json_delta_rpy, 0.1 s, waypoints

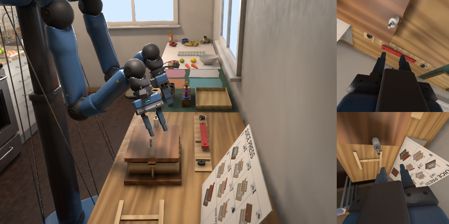R 433 -390 241, 34 -30 -89, 90 37 22, 39. L 460 -80 231, 32 -11 -94, -21 96 -18, 40. Base. Camera 512 -1317 709, -4 92 -40, 100 3 -3

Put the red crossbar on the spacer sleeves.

{"right": {"position": {"x": 7.4, "y": -5.7, "z": 1.7}, "rotation": {"roll": 3.0, "pitch": -1.9, "yaw": -4.1}, "grip": 0.45}, "left": {"position": {"x": 17.9, "y": 9.8, "z": -5.1}, "rotation": {"roll": -1.7, "pitch": 3.2, "yaw": 7.5}, "grip": 0.45}, "base": {"forward": 0.1, "left": 0.4, "turn_left": 0.0}}
